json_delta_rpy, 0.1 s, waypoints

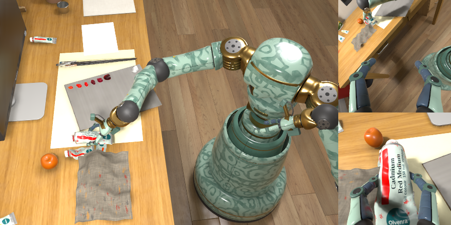R 606 -368 49, 56 -51 -65, -71 -70 -7, 35, tips 0 -24 96, 0 23 97. L 328 69 196, 23 -73 -64, -92 5 -39, 63, tips 0 38 97, 0 -35 98. Camera 959 180 971, -51 -35 -79, -61 79 4

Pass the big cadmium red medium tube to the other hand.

{"right": {"position": {"x": -3.0, "y": 4.1, "z": 15.0}, "rotation": {"roll": -2.5, "pitch": -0.5, "yaw": 7.5}, "grip": 0.26, "thumb": {"thumb_x": 0.0, "thumb_y": 22.5, "thumb_z": -7.6}, "index": {"index_x": 0.0, "index_y": -34.0, "index_z": -16.0}}, "left": {"position": {"x": -0.1, "y": 0.9, "z": 0.0}, "rotation": {"roll": 0.0, "pitch": -0.2, "yaw": 0.0}, "grip": 0.78, "thumb": {"thumb_x": 0.0, "thumb_y": -1.0, "thumb_z": -1.0}, "index": {"index_x": 0.0, "index_y": -2.3, "index_z": -1.8}}}
